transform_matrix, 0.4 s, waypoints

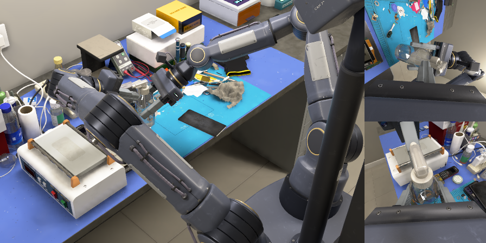R 559 14 924, 33 74 -58, 91 -41 0, 56. L 561 39 979, -18 -85 -50, -10 -49 86, 0. Camera -345 761 1847, 54 -55 -64, -71 -71 1
right matrix: 0.241 0.914 0.328 0.559 0.533 -0.406 0.742 0.014 0.811 -0.004 -0.585 0.924; gripper: 0.056
left matrix: 0.979 -0.100 -0.179 0.561 -0.205 -0.493 -0.846 0.039 -0.003 0.864 -0.503 0.979; gripper: 0.000

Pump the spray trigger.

right matrix: 0.241 0.914 0.325 0.559 0.539 -0.405 0.739 0.016 0.807 -0.003 -0.591 0.925; gripper: 0.046
left matrix: 0.978 -0.102 -0.182 0.561 -0.209 -0.490 -0.847 0.041 -0.003 0.866 -0.500 0.979
